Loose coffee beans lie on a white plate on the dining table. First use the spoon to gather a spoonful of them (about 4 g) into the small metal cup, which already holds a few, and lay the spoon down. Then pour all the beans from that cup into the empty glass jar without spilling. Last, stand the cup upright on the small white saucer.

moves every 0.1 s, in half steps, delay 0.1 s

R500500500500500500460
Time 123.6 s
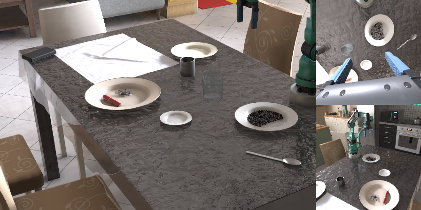C527 R567636664500600500541500409076

R500502498500492500460
R501504496498482500460
R500508490498472500500
R501514484498466500463
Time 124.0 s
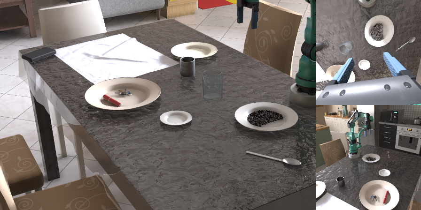C527 R567637663500600499551499414046

R502522476496462501500
R501530470496460501500
R500536462498460500500
R501540456498460500500
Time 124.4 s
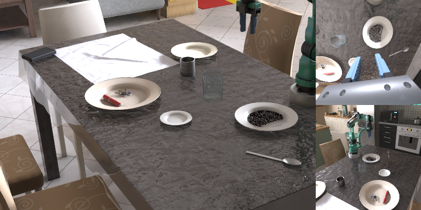C527 R567642658500600497571498429031

R502544450496460499500
R503548446496460499500
R503552444496462499500
R504554440496462501500
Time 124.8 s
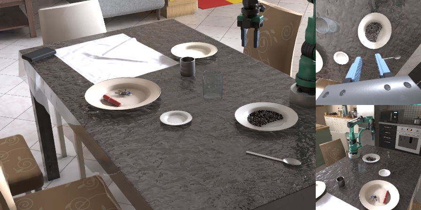C527 R568651647502600495588496452031

R503556436496460501500
R503556436498462500500
R503558434498462500500
R503560432496460499500
